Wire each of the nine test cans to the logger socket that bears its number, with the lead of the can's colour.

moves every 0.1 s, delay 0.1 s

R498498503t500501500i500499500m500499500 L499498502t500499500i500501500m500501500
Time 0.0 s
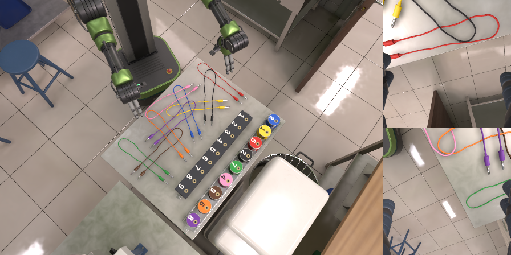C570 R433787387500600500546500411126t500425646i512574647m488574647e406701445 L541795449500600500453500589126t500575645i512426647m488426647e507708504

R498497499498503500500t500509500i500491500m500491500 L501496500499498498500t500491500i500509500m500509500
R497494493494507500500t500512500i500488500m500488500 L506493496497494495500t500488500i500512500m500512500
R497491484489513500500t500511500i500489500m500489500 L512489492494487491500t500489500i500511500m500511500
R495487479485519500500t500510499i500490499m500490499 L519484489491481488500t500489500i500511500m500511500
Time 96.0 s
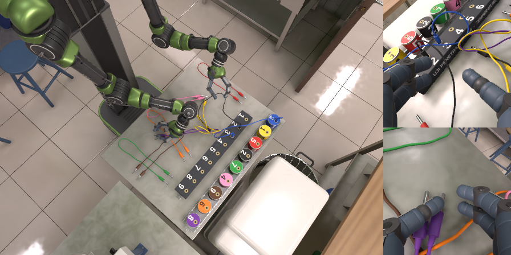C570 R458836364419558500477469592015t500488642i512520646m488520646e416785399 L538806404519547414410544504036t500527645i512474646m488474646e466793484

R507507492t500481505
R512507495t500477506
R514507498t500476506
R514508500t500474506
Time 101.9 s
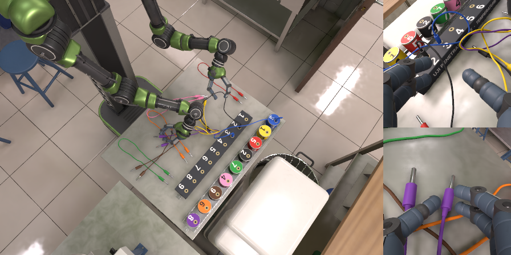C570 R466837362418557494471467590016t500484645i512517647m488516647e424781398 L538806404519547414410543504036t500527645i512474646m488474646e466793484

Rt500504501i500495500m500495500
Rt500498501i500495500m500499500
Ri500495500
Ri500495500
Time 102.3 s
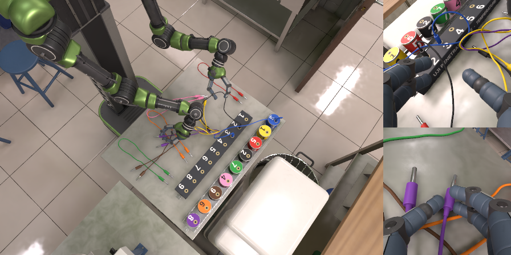C570 R466837362418557494471467590007t500488645i512511647m488514647e424781398 L538806404519547414410544504036t500527645i512474646m488474646e466793484

Ri500495500
Rt500499500i500497499m500498499
Rt500509497i500493497m500491497
Rt500518491i500488493m500484493
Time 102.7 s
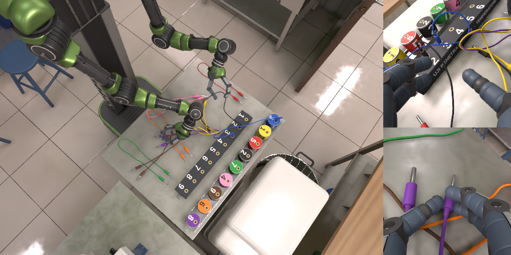C570 R466837362418557494471467590005t500487645i512506646m488514647e424781398 L538806404519547414410543504036t500527645i512474646m488474646e466793484

Rt500523488i500484491m500479491
hold
Ri500490495
hold
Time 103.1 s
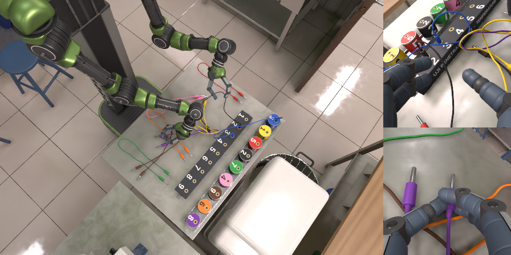C570 R466837362418557494471466589000t500493642i512498642m488514647e424781398 L538806404519547414410543504036t500527645i512474646m488474646e466793484

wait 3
R495500501
R492496502
R485489504499499499500
R479482505498498498500t500515492i500493496m500479491
R470476507498497497500t500509496i500497499m500484494
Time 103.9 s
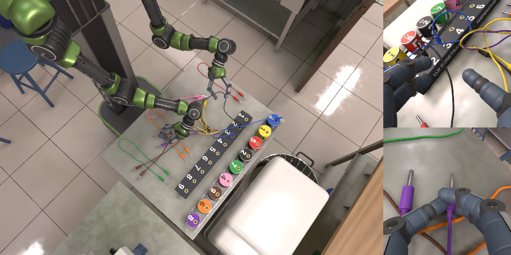C570 R464836362418557494470466589000t500493642i512498643m488514647e421783398 L538806404519547414410543504036t500527645i512474646m488474646e466793484

R462473509497496496500t500506498i500499500m500487495
R458472510496495495500t500509496i500498499m500485494
R456472511496494494500t500512494i500495497m500483493
R455473511496494494500t500514493i500493496m500481492
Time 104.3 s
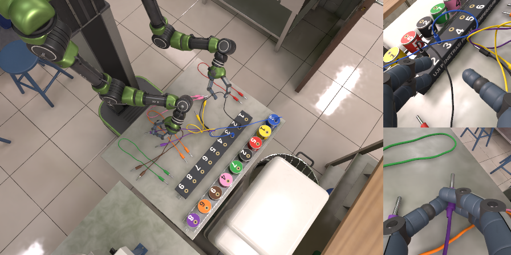C570 R453828365422561489465471589000t500492643i512500643m488515647e406790402 L538806404519547414410543504036t500527645i512474646m488474646e466793484

R455473511496494494500t500516491i500492495m500479491
R455473511496494494500t500518490i500490495m500477490
R456474511496494494500
R460477510496495495500
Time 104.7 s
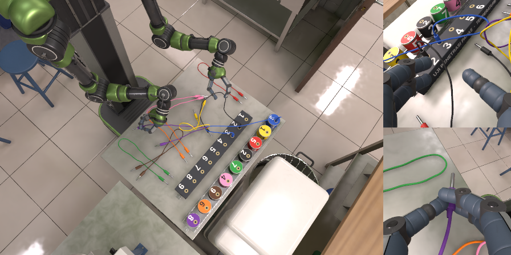C570 R439819368428566480456479587000t500493642i512499642m488514647e387794406 L538806404519547414410543504036t500527645i512474646m488474646e466793484

R466480508497496496500i500491495
R474485506498497497500t500515492i500493496m500479491
R482490504498498498500t500510496i500497499m500484494
R490495502t500505498i500501500m500488495
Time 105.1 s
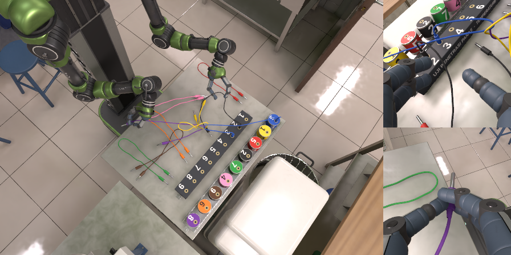C570 R427812371434570474450485585000t500493642i512498643m488514647e373794408 L538806404519547414410543504036t500527645i512474646m488474646e466793484

hold
R498499501
Rm500488496
hold
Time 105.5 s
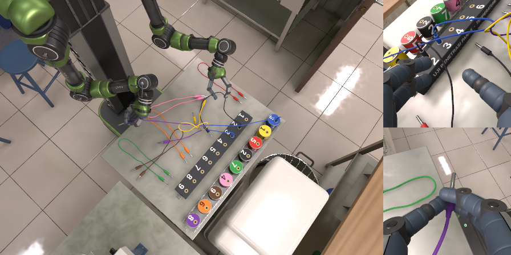C570 R425811372434570472449486585000t500492643i512500643m488514647e370794408 L538806404519547414410543504036t500527645i512474646m488474646e466793484

hold
L495501501t500496500i500505500m500504500
R499500500 L490504503501500501500t500491500i500508500m500508500
L481511506502500502500t500494498i500505499m500504499
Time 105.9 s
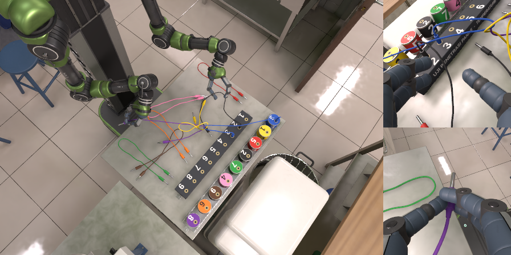C570 R425810372434570472450486585000t500492643i512500643m488514647e370794408 L538806404519547414410543504036t500527645i512474646m488474646e465793484

L472517509503500503500t500498500i500502500m500502500
L464527512504501504500t500496500i500504500m500504500
L461534513506502505500t500498501m500503501
L465538511506502506500t500497501m500504501
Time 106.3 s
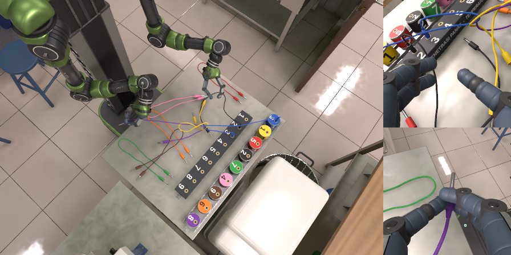C570 R425811372434570472450486585000t500492643i512500643m488514647e370794408 L531810406518550415409541505025t500521644i512479646m488479646e458794487

L472536509505502505500t500499500i500501500m500502500
L482529506503502504500t500490497i500507498m500508498
L490520503t500498500i500502500m500503500
L496511501t500493497i500506498m500506498
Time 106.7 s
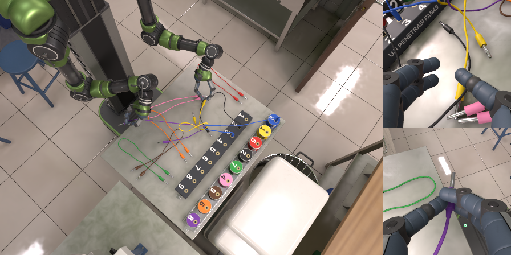C570 R425811372434570472450486585000t500492643i512500643m488514647e370794408 L520824410512556418407535510016t500517645i512483646m488484646e451795490

Lt500503501i500498501m500499501
Lt500502501i500499501
L499499501
hold
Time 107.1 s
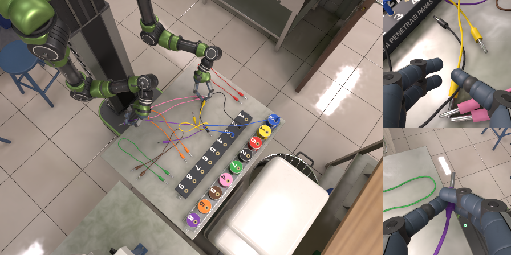C570 R425811372434570472450486585000t500492643i512500643m488514647e370794408 L519827410511557418406534511012t500515645i512485646m488486646e451795490

hold
R500501499502501499500 L499502498501502500500t500496500i500505500m500505500
R502503497504504497500 L499505496501504500500
R505506492509508494500 L499510496t500496500i500505500m500505500
R507509487513512491500 L499515498t500496500i500505500m500505500
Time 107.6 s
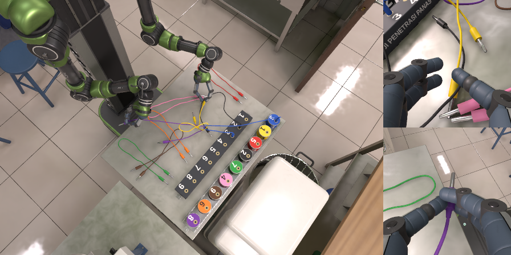C570 R425811372435571474451485586000t500492643i512500643m488514647e371794408 L519827410510557419407534513008t500513645i512488647m488488647e452794489

R510512481517516487500 L499517500t500496500i500505500m500505500
R512514477520520484500t500509496i500497499m500486494 L498517500t500496500i500505500m500505500
R511514475522523481500t500512495i500495498m500484493 L499513500t500496500i500504500
R509512476522524480500t500514493i500494497m500482492 L499509500t500498499i500502499m500502499
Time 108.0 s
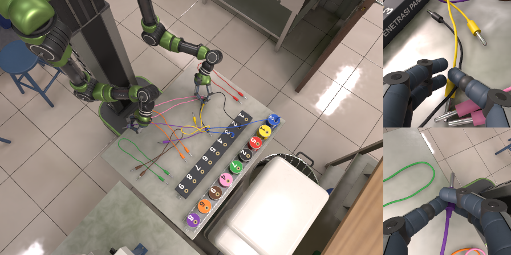C570 R429815367442582499463475590000t500492643i512500643m488514647e377795407 L519833409508557419407533514000t500509645i512493647m488494647e452794489

R508509477522524478500t500516492i500492496m500480491 L499505501t500491495i500508496m500508496
R508505479521525478500t500517490i500491495m500478490 Lt500482490i500515492m500516492
R509501482521525477500t500518490i500490495 Lt500477486i500518490m500521489
R511497485521524477500m500477489 Lt500479488i500516492
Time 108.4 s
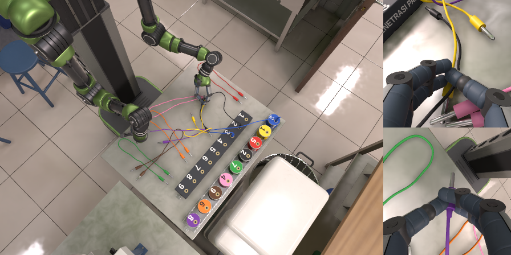C570 R432819359469588535481458589000t500493643i512498643m488514647e382794403 L518835409508557418407534514000t500505643i512498645m488494646e452794489

R512492487521524476500 Lt500483490
R512487487521523477500t500515492i500493496m500478490 Lm500517491
R513482488522522477500t500514493m500479491
R515477490523521477500t500508497i500498499m500484494
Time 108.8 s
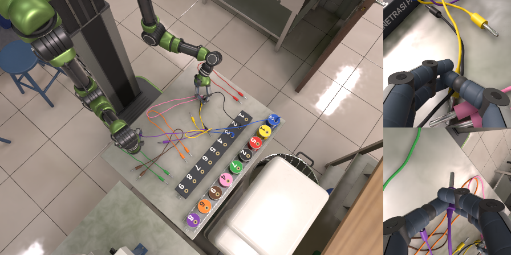C570 R438817355506579560492440580000t500493642i512498643m488514647e383794399 L518835409508558419407534514000t500500641i512499645m488498645e452794489

R517473493524519477500t500505498i500501500m500487495
R519469496525517477500
R520464499526513478500
R520460502526510479500
